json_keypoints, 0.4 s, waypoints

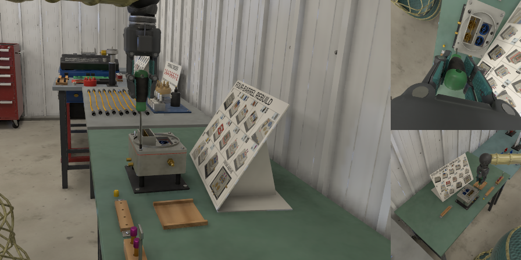R 673 1 268, 0 0 -100, 86 51 0, 30. Base. Camera 1010 -857 413, -21 94 -26, 97 24 6
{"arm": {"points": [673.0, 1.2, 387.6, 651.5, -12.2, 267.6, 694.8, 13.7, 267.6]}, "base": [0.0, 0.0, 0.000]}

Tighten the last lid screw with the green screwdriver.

{"arm": {"points": [671.1, 3.6, 385.3, 661.2, 6.2, 265.4, 680.1, -0.2, 265.3]}}
